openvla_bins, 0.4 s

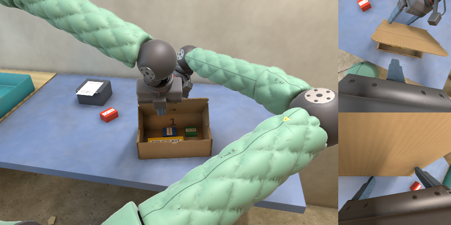R -20 -11 1000, -43 85 31, -76 -16 -63, 108. L -22 -6 766, 2 52 86, 100 -3 -1, 0. Camera 1466, -3 -82 -57

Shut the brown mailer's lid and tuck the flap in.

128 128 128 128 128 128 249 150 89 142 80 130 128 0
